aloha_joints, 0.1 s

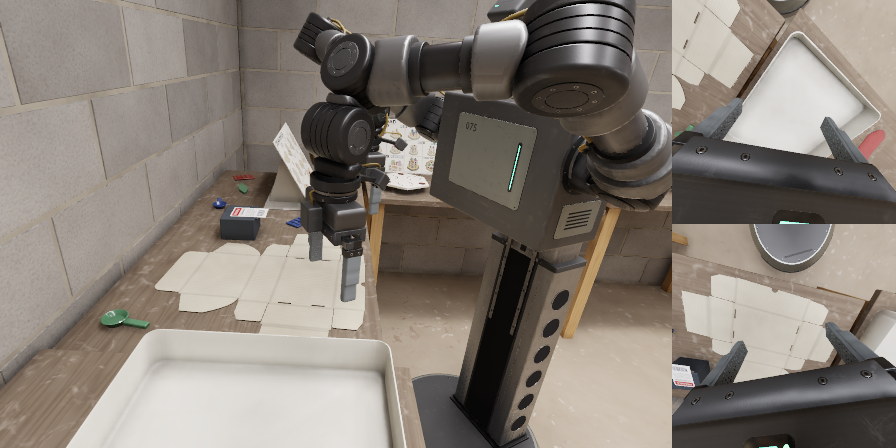R joints 121 22 -98 137 -71 22 -153, 361 -139 260, 0 0 -100, 0 100 0, 110. L joints 119 15 -116 86 -75 29 158, 572 157 274, 0 0 -100, 0 100 0, 110. Torso joints 713. Base. Camera 794 618 581, -40 -82 -41, -91 42 5
[2.080, 0.260, -2.017, 1.498, -1.306, 0.513, 2.766, 1.00, 2.106, 0.385, -1.715, 2.398, -1.237, 0.377, -2.672, 1.00, 0.713, 0.000, 0.000, 0.000]

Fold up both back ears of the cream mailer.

[2.081, 0.263, -2.016, 1.502, -1.305, 0.511, 2.768, 1.00, 2.107, 0.383, -1.715, 2.399, -1.237, 0.377, -2.669, 1.00, 0.713, 0.000, 0.000, -0.117]
